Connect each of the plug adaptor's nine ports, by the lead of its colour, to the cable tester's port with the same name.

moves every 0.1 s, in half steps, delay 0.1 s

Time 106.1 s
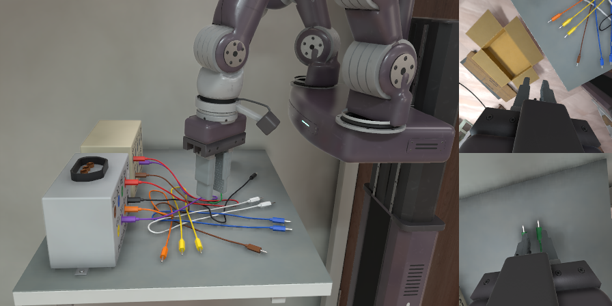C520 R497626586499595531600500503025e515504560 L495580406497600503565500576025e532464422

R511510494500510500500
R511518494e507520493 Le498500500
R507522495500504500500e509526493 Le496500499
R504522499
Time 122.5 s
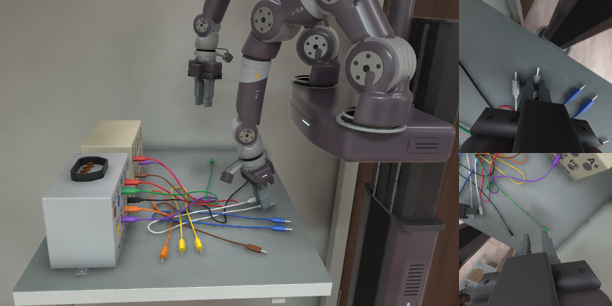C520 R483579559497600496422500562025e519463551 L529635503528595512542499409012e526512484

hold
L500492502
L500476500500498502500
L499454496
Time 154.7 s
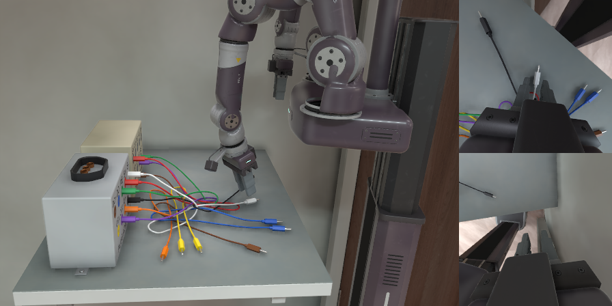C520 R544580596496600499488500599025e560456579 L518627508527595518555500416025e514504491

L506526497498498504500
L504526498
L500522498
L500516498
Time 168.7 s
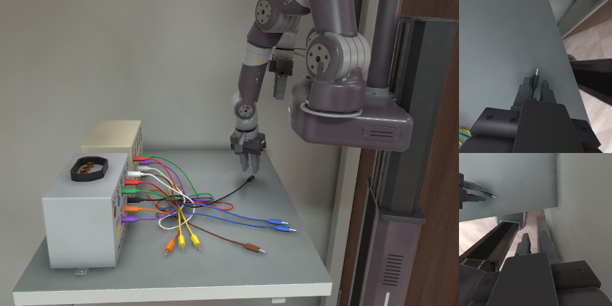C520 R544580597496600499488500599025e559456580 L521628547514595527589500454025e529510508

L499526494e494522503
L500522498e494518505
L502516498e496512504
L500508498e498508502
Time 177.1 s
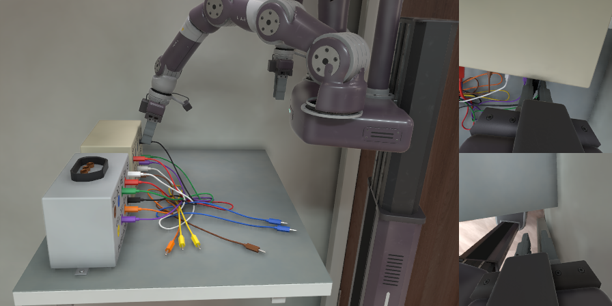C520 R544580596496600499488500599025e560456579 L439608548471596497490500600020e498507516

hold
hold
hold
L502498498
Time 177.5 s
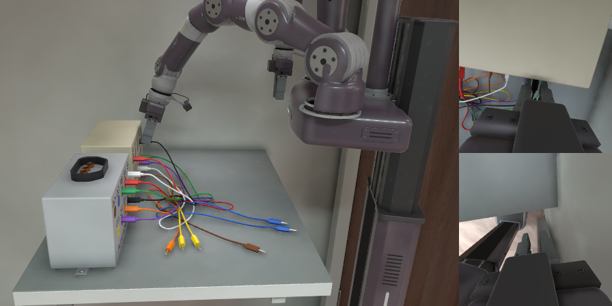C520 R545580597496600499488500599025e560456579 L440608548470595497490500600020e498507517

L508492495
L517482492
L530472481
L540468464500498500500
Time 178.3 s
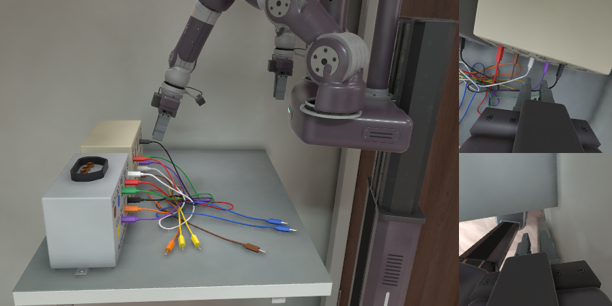C520 R544580597496600499488500599025e560456579 L453599530469595492474500596020e505489509

L536498382497442506500
L536502380495438507500
L534508380494436505500e493492469
L531512378494434505500e486498465
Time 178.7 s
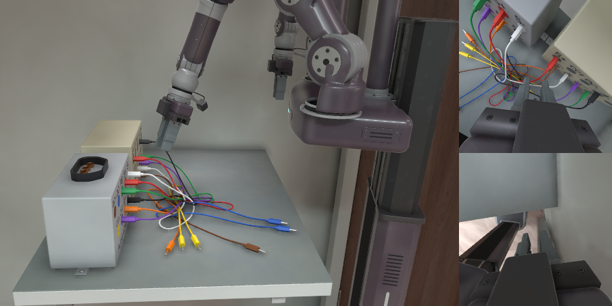C520 R544580597496600499488500599025e560456579 L460600506472593476435500576025e505485501

L527516378494436505500e480506464
L525518379492438505500
L526522381492438503500
L524528383492442503500
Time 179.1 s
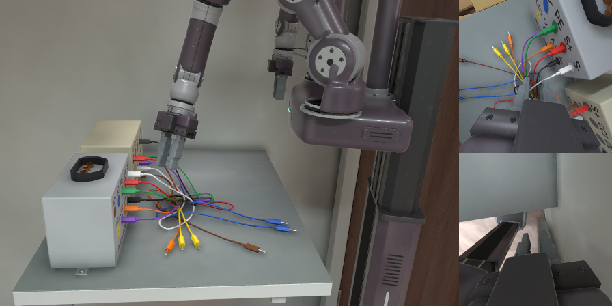C520 R544580597496600499488500599025e560456579 L466604481484591462408500539025e501487492

L522534385492448503500
L518540387494456501500
L511548398496468500500
L506554409496480500500
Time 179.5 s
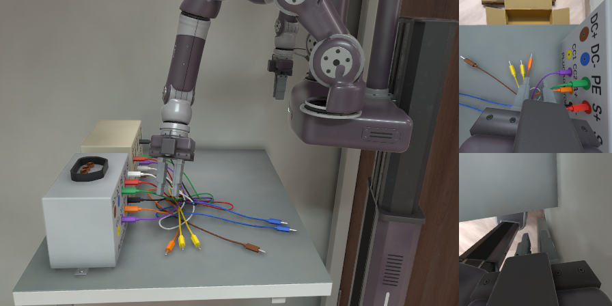C520 R544580596496600499488500599025e560456579 L469613458497590456400500508025e494495480

L499554430
L495550452
L493540475
L493528489
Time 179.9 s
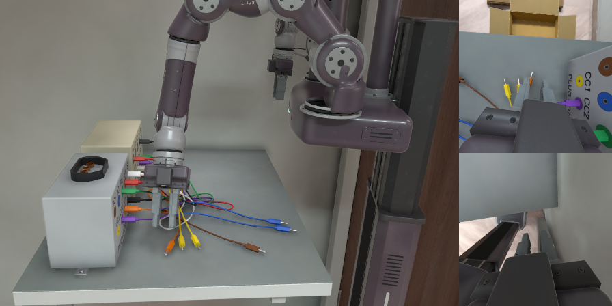C520 R544580596496600499488500599025e560456579 L469623447498589455400501505025e489505473

L498516496
L500504498
hold
hold
hold
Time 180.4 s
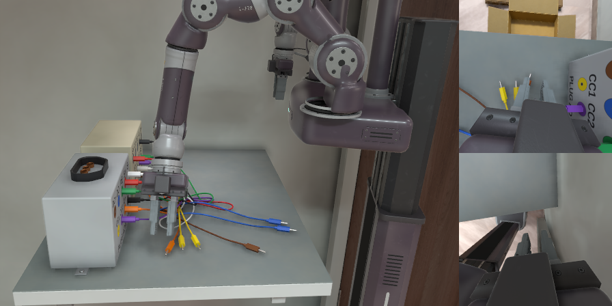C520 R544580596496600499488500599025e560456579 L468626447498589455400500505025e489507472

hold
hold
L502500500
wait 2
L510492501500498500517
L521484504500500500500
L533472509500506500500
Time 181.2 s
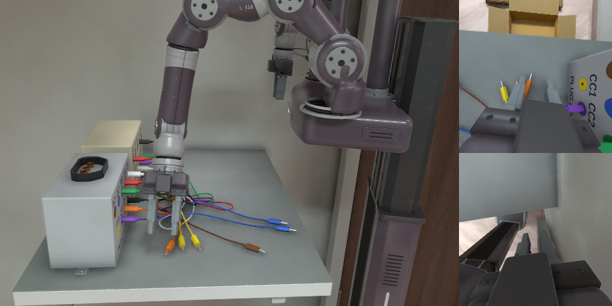C520 R544580596496600499488500599025e560456579 L470624447498589455400500505042e490505473

L539470512500512500500
Re502500500 L524492514500514500500e529492511
L503516514500516500500e517522510
Re504502498 L489526509500512500500e505530508
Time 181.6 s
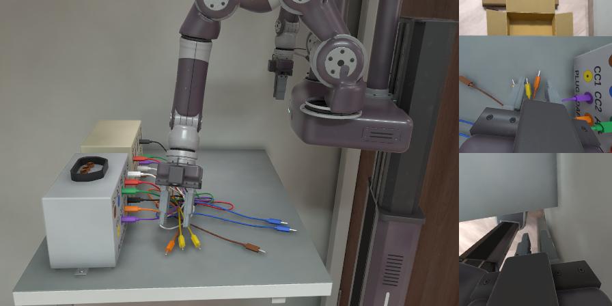C520 R545580596496600499488500599025e560456579 L474622450493589455401500515042e495503475

L486522501500504500500e496526502
L492512499e496514500
Le498506500
hold
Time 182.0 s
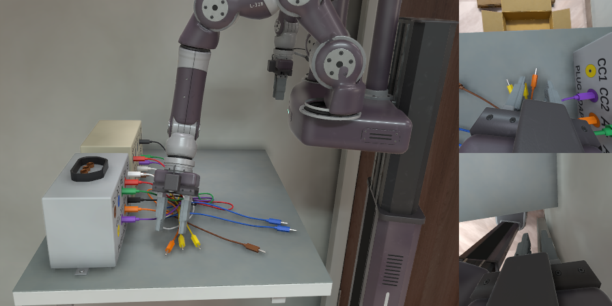C520 R544580596496600499488500599025e560456578 L472626450492589455401500517042e495507475

hold
hold
hold
L502500496500500500477
L501502494
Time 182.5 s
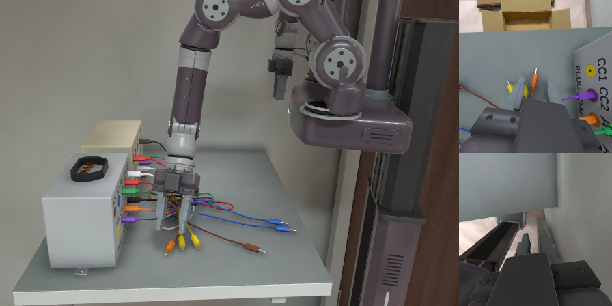C520 R544580596496600499488500599025e560456578 L472626450492589455401500517042e495507475

Re500500502 L501508494e508512495
L501514494500498500500e506518495
Re500500502 L502518496e504522496
L502522498e502524498
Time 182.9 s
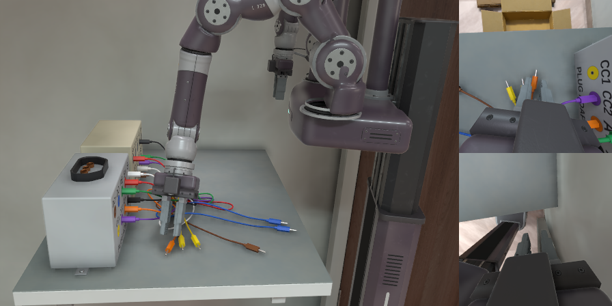C520 R544580596496600499488500599025e560456578 L472628449493589455401500516019e496510474

Re496498504 L502522498e504524498
L502520498e502522500
L502514500e502516500
L504512500e504514500
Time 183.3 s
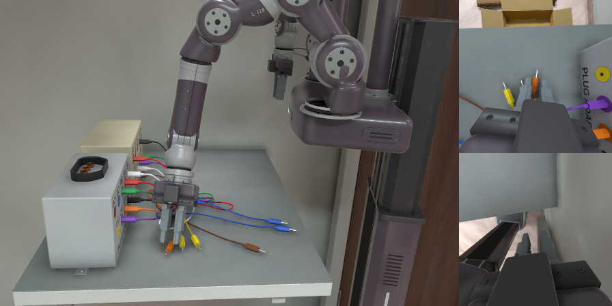C520 R544580596496600499488500599025e560456579 L472632449493589455401500516019e496514474

Re498498502 L504512500e508514499
L500506500e508508499
L502504500500500500481
hold
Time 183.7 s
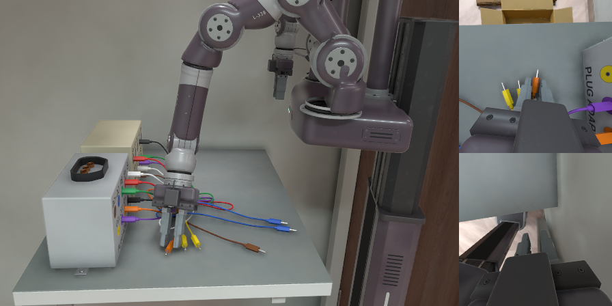C520 R544580596496600499488500599025e560456579 L472634449493589455401500516019e497516474

hold
hold
hold
hold
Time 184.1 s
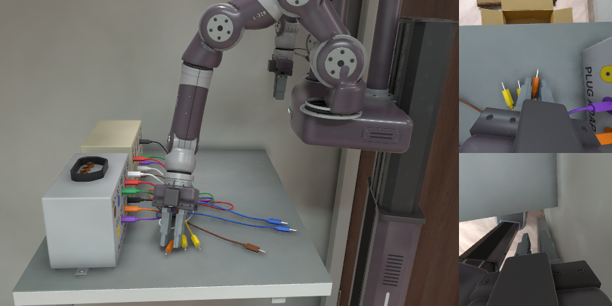C520 R544580596496600499488500599025e560456579 L473634449493589455401501516015e497516474

hold
hold
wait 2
L500490500
L500474500
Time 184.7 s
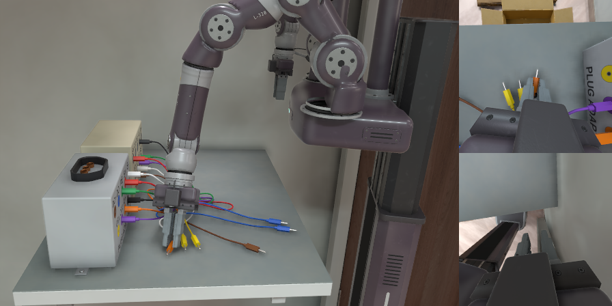C520 R544580596496600499488500599025e560456579 L473634449493589455401500516012e497515474

L500456504
L501444512
L501432526500502498500
L498424538500504498500
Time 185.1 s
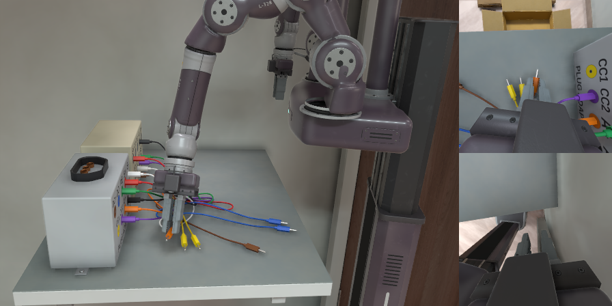C520 R544580596496600499488500599025e560456579 L472622452493589455401500517012e500505475

L492426555500512500500
L489432568500522500500
L488440578500530498500
L485448586500536498500
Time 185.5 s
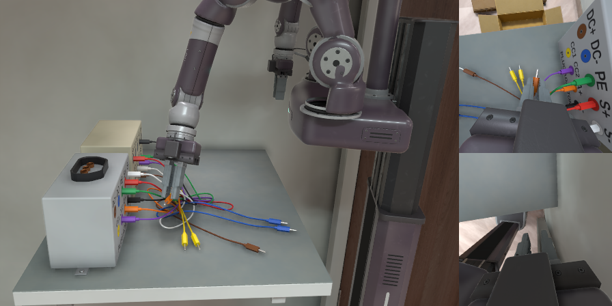C520 R544580596496600499488500599025e560456579 L470608466486589456405500531012e506493483

L483456590500542500500
L482464594500544500500
L482470596502546500500
L480474599502548500500
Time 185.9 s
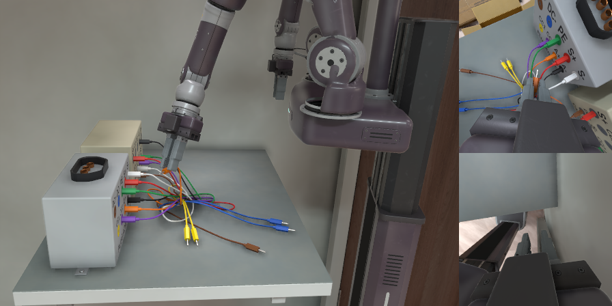C520 R544580596496600499488500599025e560456579 L465600486473589462419500559012e512487492

L480480601502550500500
L480484601502548500500e508494539
L480488601502548500500e504498538
L481490603502546500500e504504536
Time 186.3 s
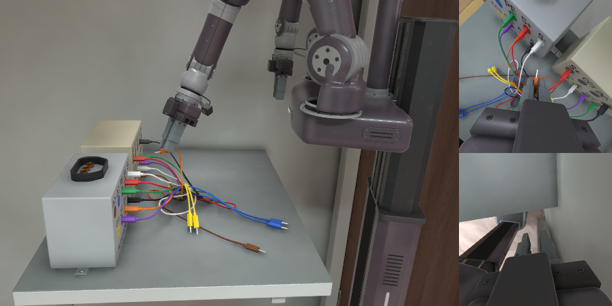C520 R544580596496600499488500599025e559456580 L461596507462589474446501584012e514486500

Re500500498 L481494603502544500500e500508536
L480496601502542500500
L480500599502538500500
L478504601502536502500
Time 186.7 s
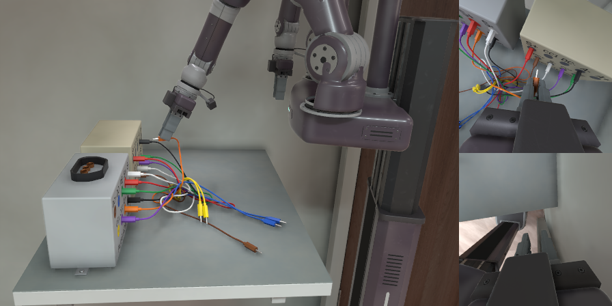C520 R544580597496600499488500599025e560456580 L456596530456589487474501597012e513489508

L478508599502528502500
L476512597502522500500
L475518589502512500500
L476524577
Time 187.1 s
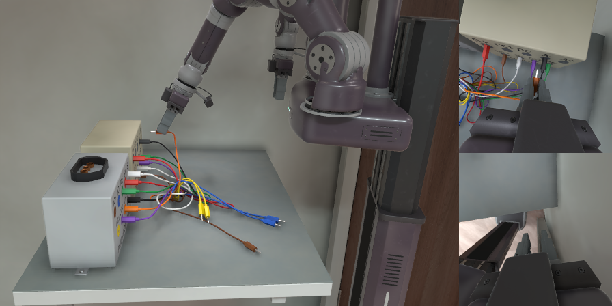C520 R544580597496600499488500599025e560456580 L451599550455589494490501599012e511498518

L478526561
L478526542
L482524524
L489518509
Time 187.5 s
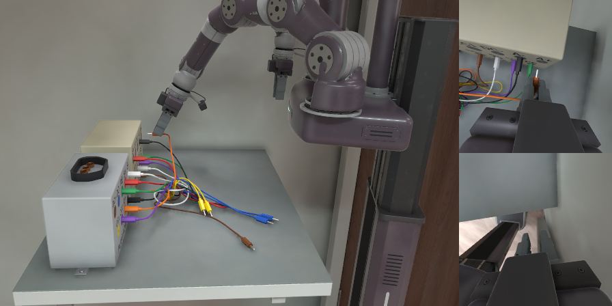C520 R544580597496600499488500599025e560456579 L446606560455589494490501599012e508509523

hold
L500500498
hold
hold
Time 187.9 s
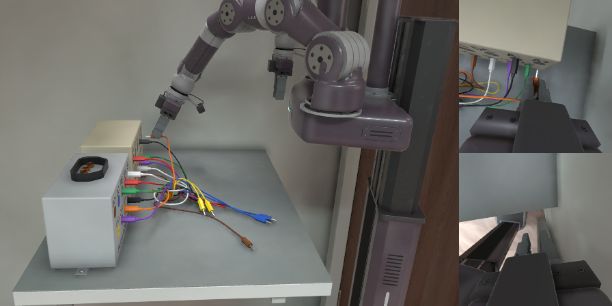C520 R544580597496600499488500599025e560456580 L445607561454589495490500600012e508511524

hold
L496500500502502500500
L490502501
L488500499
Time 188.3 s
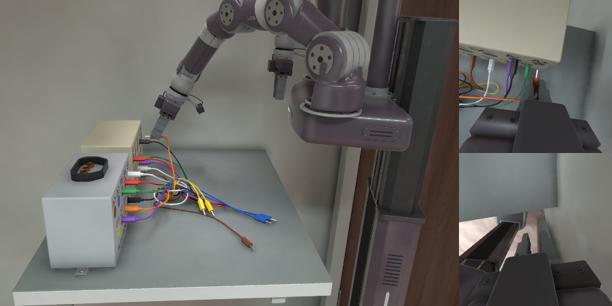C520 R544580597496600499488500599025e560456580 L444608561455589496491500600012e507512523

L488496497
L490496497
L494498497
L494500499
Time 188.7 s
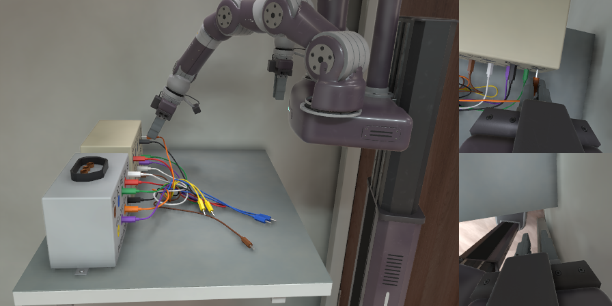C520 R544580597496600499488500599025e560456580 L442607561455589496491500600012e506513523

L492500499
L488500497
L484500498
hold
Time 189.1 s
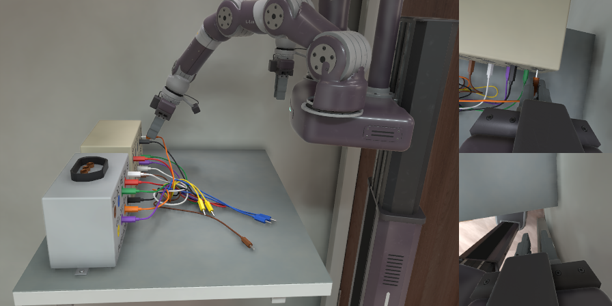C520 R545580597495600499488500599025e560456580 L441607561455589496491500600012e505514523

hold
hold
hold
L494500499
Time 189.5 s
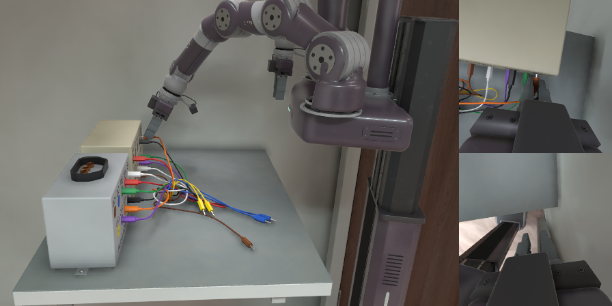C520 R544580597496600499488500599025e560456580 L440607560454589496491500600012e505514523

L490498497
L486496497500500502500
L481496496
L477496496
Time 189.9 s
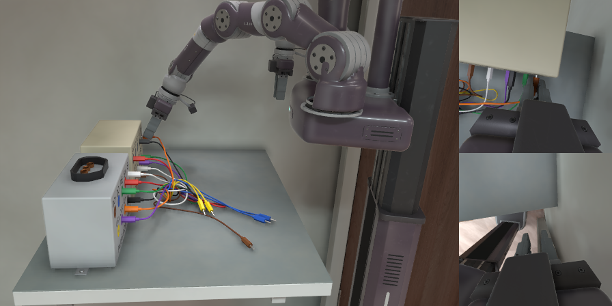C520 R545580597495600499488500599025e560456580 L439607560455589496491500600012e504515523

L476496497
L476494497501498506500
L472494497
L470494497
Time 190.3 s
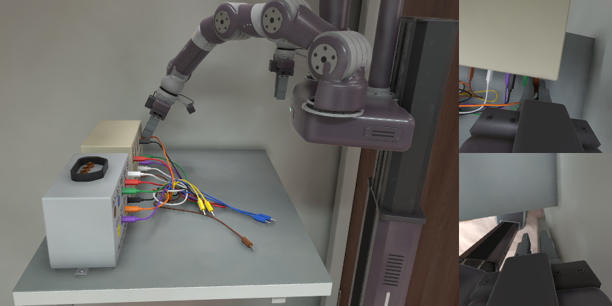C520 R546580597495600499488500599025e560456579 L438607560455589495491501600012e503516522

hold
hold
L466494498501500510500
L462496498501500512500
L462496498501500512500
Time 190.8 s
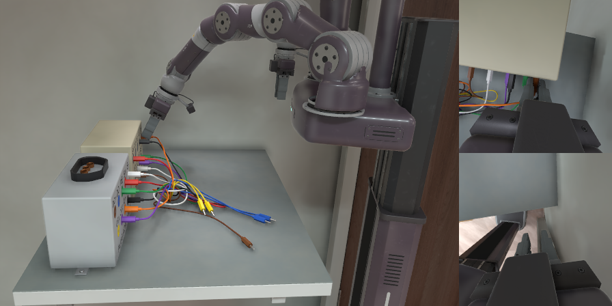C520 R546580597495600499488500599025e560456580 L438607560455589495491501600012e503517522

hold
hold
hold
L480498498501500506500
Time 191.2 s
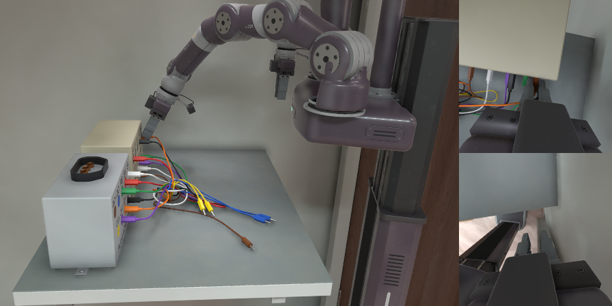C520 R546580597495600499488500599025e559456580 L438607560455589495491501600012e503517522

L496500498502500502510
L500500500500500500508
L504502498
hold
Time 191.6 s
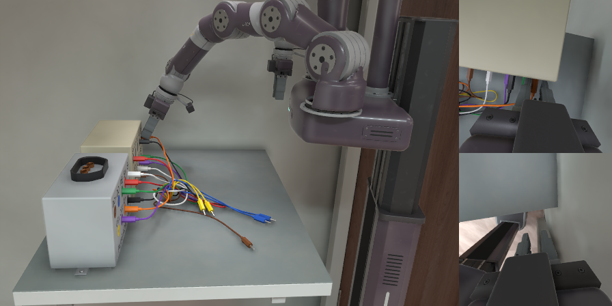C520 R544580596496600499488500599025e559456579 L437607560456590496491500600020e503515522

L504500498
L510490497
R502498496 L517478494
R501500488e503504490 L529466485
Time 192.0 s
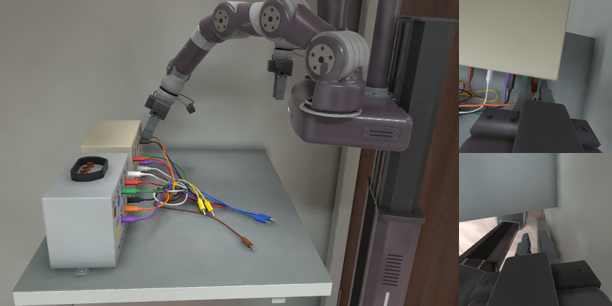C520 R544580597496600499488500599025e560456579 L439606560455589496491500600020e505512522

R494502483e501506486 L539458472500500498500
R474504483500496500500e487510491 L549450453501500494500
R450508483500490502500 L553448434501500492500
R428514467498472504500 L554452416499502490500
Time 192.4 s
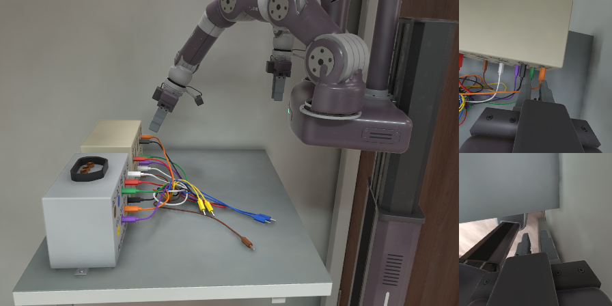C520 R540581594496600499486500599025e557458578 L447597553457590497492500600020e510496516

R416516446498454504500 L550456406499502488505e518414446
R411516423499442506500 L550462400501506486500
R414516407497436508500 L547468396500512484500
R426516393495432509500e486534443 L547472392498516484500e504464463
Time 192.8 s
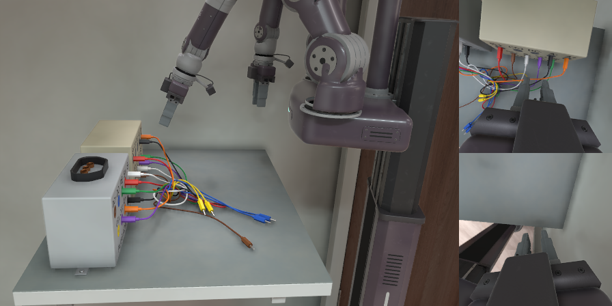C520 R522585582494600497453500588025e544462573 L458588534464593499496499600025e514479503

R439514384493432509500 L545472393498518484500
R455514380491432507500 L543474391498522484500
R469516379491430507500 L539476391497524486500
R483518381490430505500 L533480392497526486500
